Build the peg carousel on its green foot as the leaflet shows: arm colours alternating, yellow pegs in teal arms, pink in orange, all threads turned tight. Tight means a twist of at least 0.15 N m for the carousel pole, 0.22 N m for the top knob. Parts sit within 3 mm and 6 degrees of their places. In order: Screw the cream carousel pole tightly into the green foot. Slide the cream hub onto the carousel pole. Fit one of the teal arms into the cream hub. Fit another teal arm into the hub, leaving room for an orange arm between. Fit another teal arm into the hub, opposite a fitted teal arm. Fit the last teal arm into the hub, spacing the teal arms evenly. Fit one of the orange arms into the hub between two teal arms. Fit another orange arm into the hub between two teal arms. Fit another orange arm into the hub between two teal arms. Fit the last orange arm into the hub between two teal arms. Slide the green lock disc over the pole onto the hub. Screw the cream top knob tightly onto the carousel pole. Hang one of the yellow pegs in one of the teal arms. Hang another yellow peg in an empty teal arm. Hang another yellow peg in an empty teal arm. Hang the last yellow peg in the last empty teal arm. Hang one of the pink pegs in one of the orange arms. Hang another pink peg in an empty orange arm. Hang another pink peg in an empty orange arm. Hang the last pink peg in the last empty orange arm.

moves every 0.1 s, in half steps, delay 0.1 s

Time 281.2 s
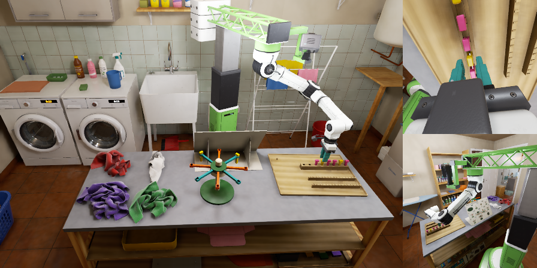C534 R687752553500600500500500400026e674671632

R500512500
R499506498500500500500
hold
hold
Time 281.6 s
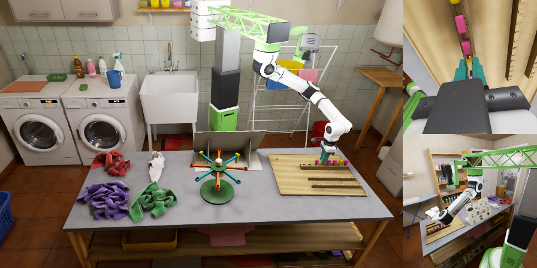C534 R687754553500600500500500400012e673673631

hold
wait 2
R500480500
R500460500
R501446502e513470508
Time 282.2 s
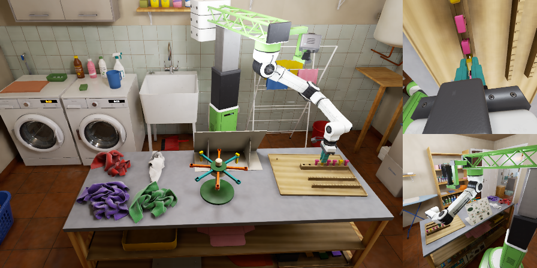C534 R687753553500600500500500400011e673673631

R498440501e515466508
R496436499e513468506
R489440497e510474505
R472454490500502500500e509482495
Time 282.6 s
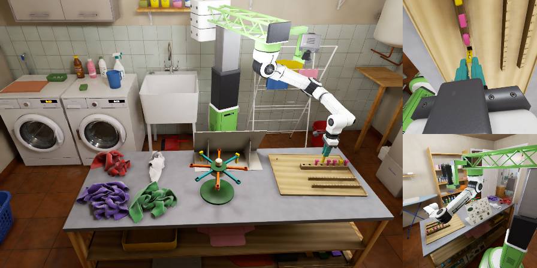C534 R687742553500600500500500400011e676666633

R451466480500504500500e506492487
R423470468500508500500e506498473
R399470461500512500500e505502458
R385470457501514502500e507500443
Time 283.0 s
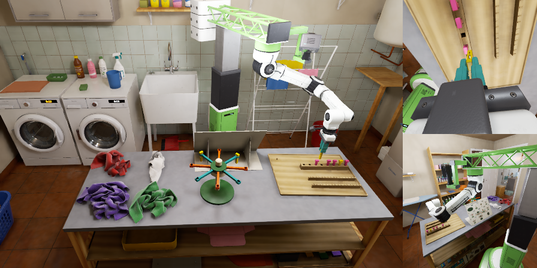C534 R679732550500600500498500400011e678664631

R382470454501516502500e505502431
R380472453500518500500e501504420
R380472453500518500500e496506411
R380470453500518500500e492504402
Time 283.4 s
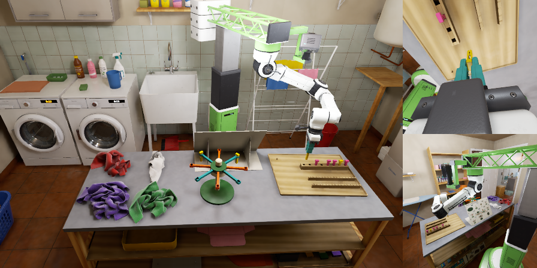C534 R651725539500600500485500401011e679664616

R380470453501518502500e485504394
R378472453501518502500e476502388
R380470453500516500500e466500383
R380470453498516501500e456498382
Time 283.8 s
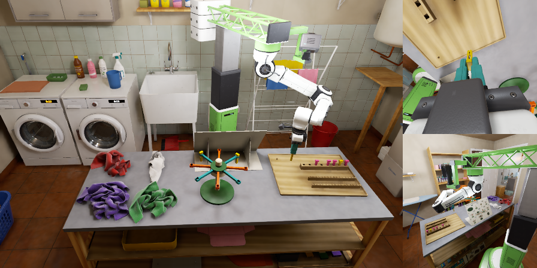C534 R625719528500600501472500404011e675665593

R380470453498518501500e448496384
R380470453500518500500e437490384
R380472453500518500500e428486387
R380472453498518501500e420486395
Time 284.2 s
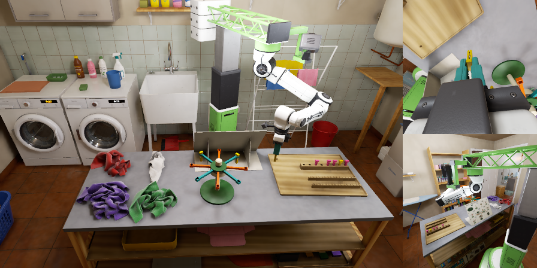C534 R599712518500600500460500409011e664663567

R380474453498518501500e412484402
R378476453500518500500e405480409
R378478453501518502500e400480419
R378480453499518503500e397476428
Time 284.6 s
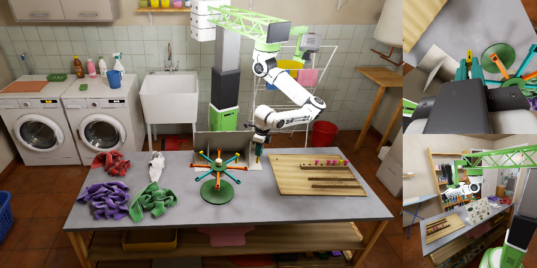C534 R572707508501600500448501415011e645659545

R380484453498516501500e391474436
R379488451498516501500e385474444
R377492451498518501500e380476455
R377492451498518501500e375474465
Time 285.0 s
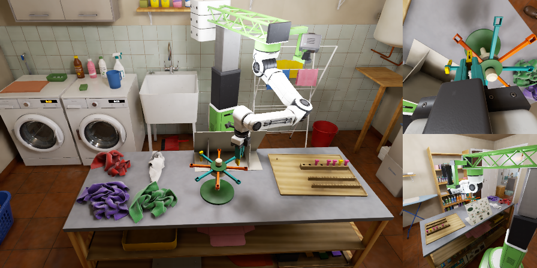C534 R546704498500600501437501422011e620654531

R377494451498518501500e372472474
R378496449498516501500e365472485
R381498450498514501500e360472497
R393500455498510501500e368472509
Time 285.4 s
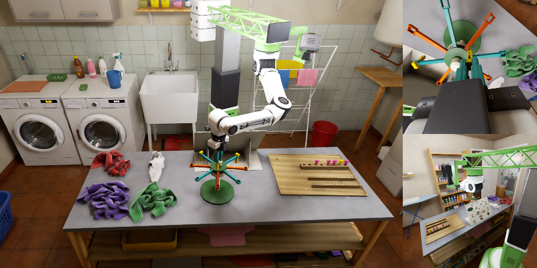C534 R519702487501600501428501431011e592648525

R411506464e384478518
R443514472e420490519
R472520484e454498513
R493514490
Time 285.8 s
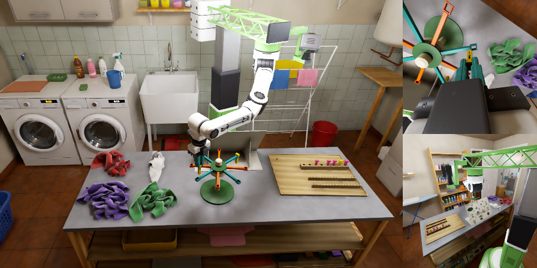C534 R500703480501600501425501434011e566643528

R499504496498502501500
hold
hold
hold
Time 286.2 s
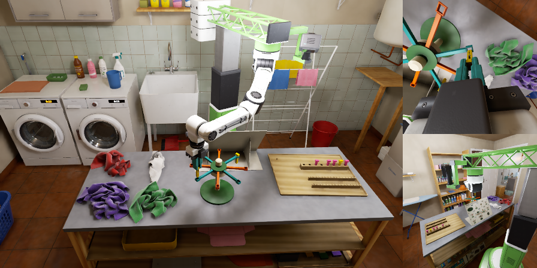C534 R498705479500600500424500435011e564643529

hold
R500502500500498500500
R500506500
R500510500
R500510500
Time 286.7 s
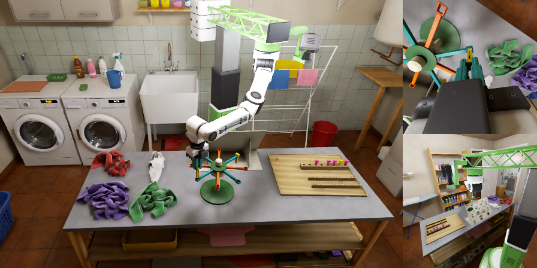C534 R498706479500600500425500434011e564644529

R501510502
R501510502
R500510500
R500508500
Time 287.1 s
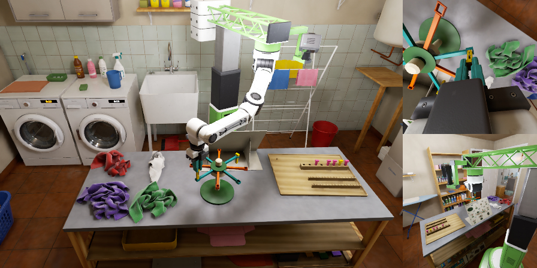C534 R498709479500600500425500434011e564645529

R498508501
R500510500
R500508500
hold
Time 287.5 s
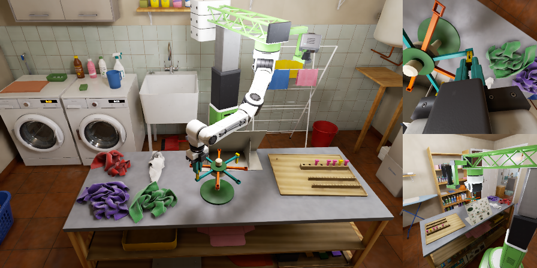C534 R498711479500600500425500434011e563646529

hold
hold
R500514500
R500528500
R501536502
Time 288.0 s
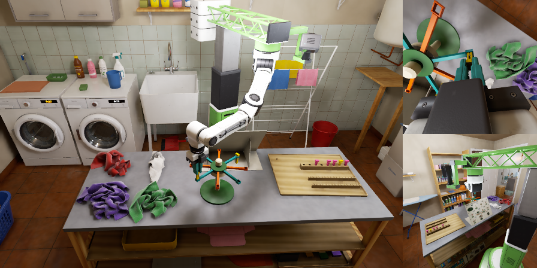C534 R498713479500600500425500434011e563647530

R499536503
R500532500
R500524500500500500515
R500514500
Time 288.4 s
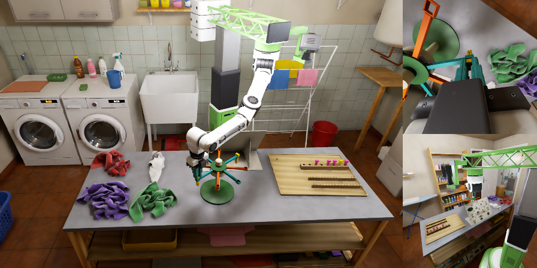C534 R498721479500600500425500434011e561650531

R500506500
R500502500
hold
hold
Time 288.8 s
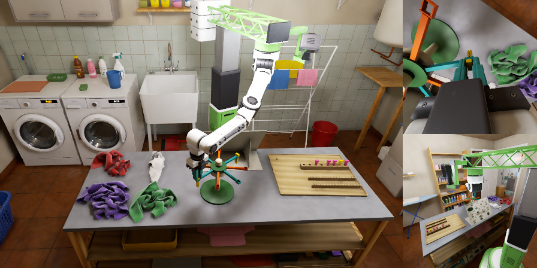C534 R498722479500600500425500434020e561651532

hold
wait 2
R500480500
R503464501
R513464502
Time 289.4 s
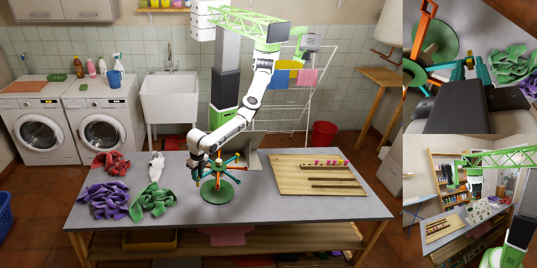C534 R498721479500600500425500434026e561651531

R529474505
R558484511500506500500e584504479
R586492519500512500500e613510478
R608500522502520499500
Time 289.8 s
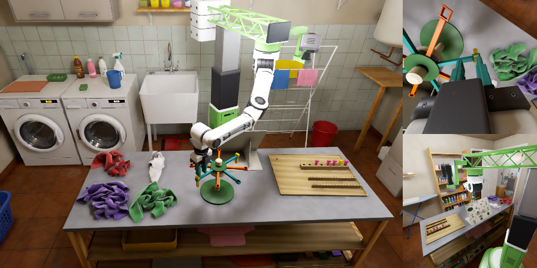C534 R505715480500600499424500436026e572650528

R619506525503528501500
R624510527502534499500
R625512529502540499500e630516519
R624510532502542499500e624510525
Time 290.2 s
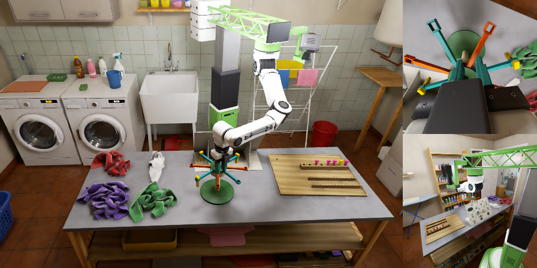C534 R530716485500600499413500451026e601655527

R626512531502542499500e620508535
R624512532502542499500e615508543
R624514533502542499500e611504550
R622514534502542499500
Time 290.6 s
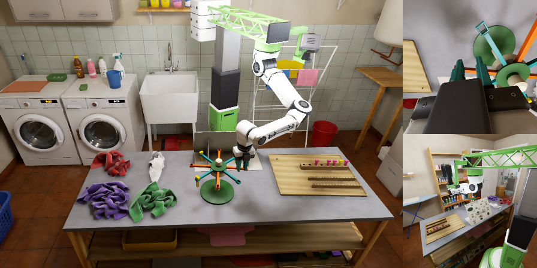C534 R556718491500600499402500480026e627657534

R622514534502542499500
R621516537502540499500e593498567
R621518537500540500500e588492572
R619518537500542500500e584492578
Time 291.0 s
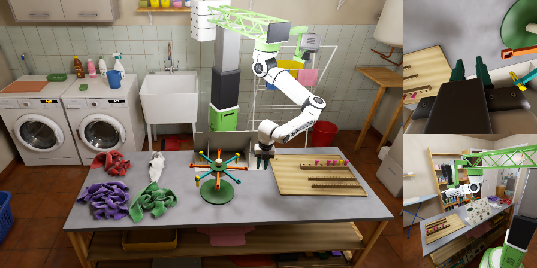C534 R583721499500600500401500511026e649658548

R620518539499542498500e577492582
R620516539501540497500e569490585
R618516542502540499500e561486583
R617520542500540500500e555486587
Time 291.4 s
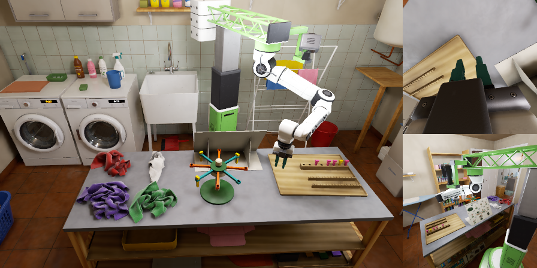C534 R609725507500600500409500541026e666656566

R617518544500542500500e550486589
R617516544500542500500e543482589
R617518544500540500500
R616518547502540499500
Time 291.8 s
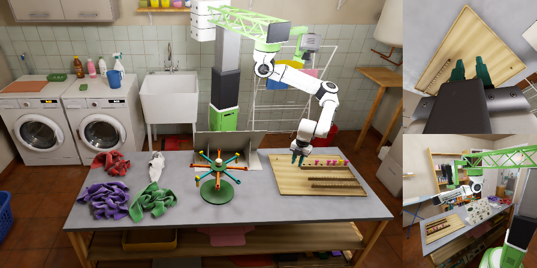C534 R634729517500600500426500567026e677653585

R615518549502542499500
R615518549499542498500e518486576
R617518549499542498500e514484569
R615518549500542500500e509488562
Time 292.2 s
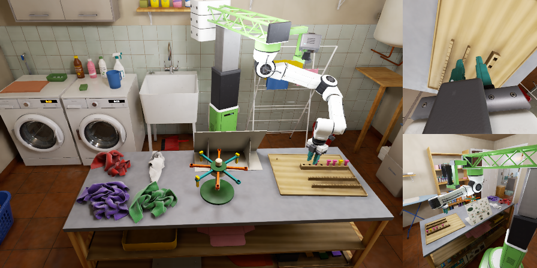C534 R659734527500600500449500586026e682650603

R613518552500540500500e506494557
R612518554500540500500e502500552
R614518554500540500500e500500546
R611520552500536500500
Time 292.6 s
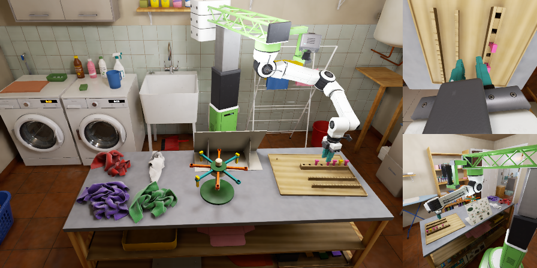C534 R684738538500600500477500597026e683649615

R608522554499528498500
R593522548499518498500
R576524541499510498500
R548526525500506500500e496514499
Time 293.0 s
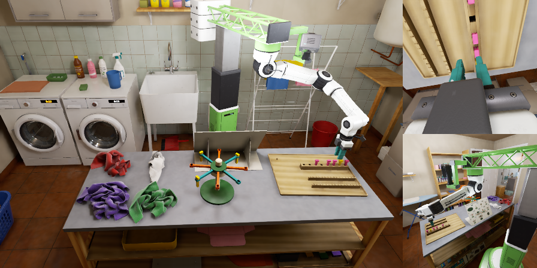C534 R705742548500600500497500600026e683652622

R523524512e498510492
R509514503
R503504501
hold
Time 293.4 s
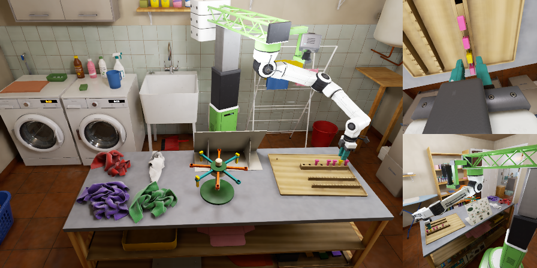C534 R714747553499600500501500600026e682654621

hold
hold
hold
R500516500
R500532500
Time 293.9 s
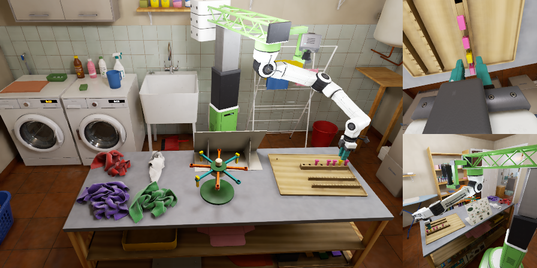C534 R714747553500600500500500600026e682654621

R499534498
R499522498499500498474
R500512500
R500504500500500500500
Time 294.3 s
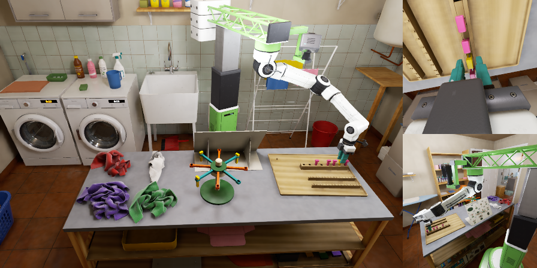C534 R714753553500600500500500600026e681658619

hold
R498500501
hold
hold
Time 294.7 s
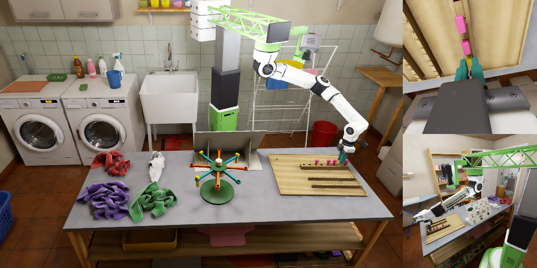C534 R714754553500600500500500600011e681659619

R500500500
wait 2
R500482500
R500462500
R500448500
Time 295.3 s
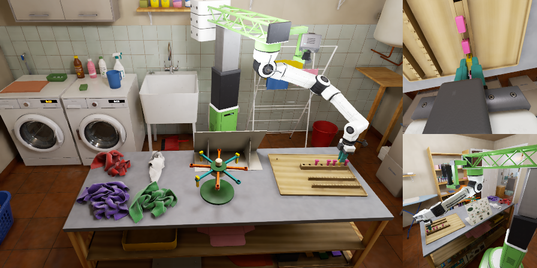C534 R714751553500600500500500600011e681658620

R497446499e510464511
R493452492e509466503
R484462478
R463470451500498500500
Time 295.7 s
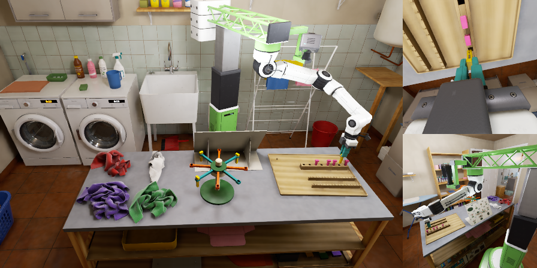C534 R713741552500600500500500600011e683651622

R446474429500494500500
R429480411500490500500e502492434
R419484404500488500500e499490425
R412486404500486500500e494492424
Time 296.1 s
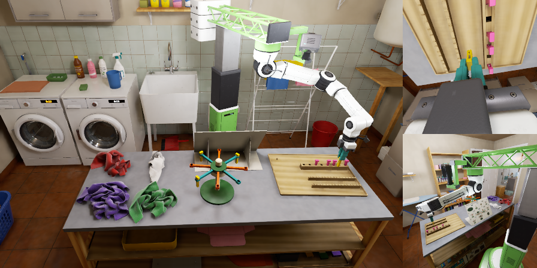C534 R700736535500600500495500600011e683649613

R409486407500486500500e489498421
R405486409500486500500e484500419
R400488412500484500500e480500418
R398488417498484501500e477498417
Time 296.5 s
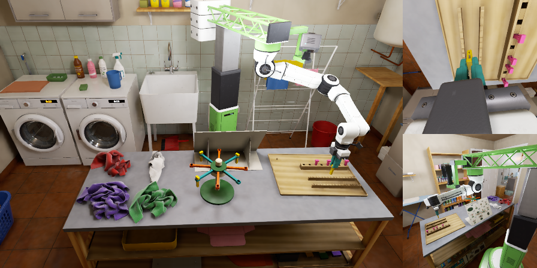C534 R680733515500600500484500599011e681648596

R395486422498484501500e473500423
R393484427500484500500e468498420
R391482430500486500500e463494419
R389480435500486500500e458498423
